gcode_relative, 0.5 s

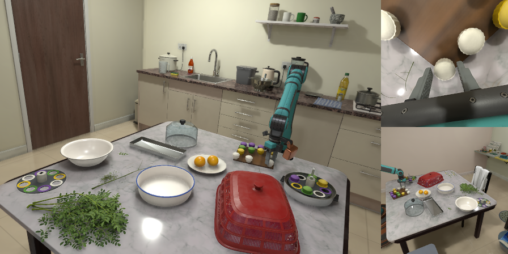R 459 190 38, 0 0 -100, -100 2 0, 48. Base. Camera 1602 875 654, -59 -73 -34, -79 60 9

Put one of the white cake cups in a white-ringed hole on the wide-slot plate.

G91 G1 X0.0 Y-0.1 Z-0.3 A0.0 B0.0 C0.0 S37.6
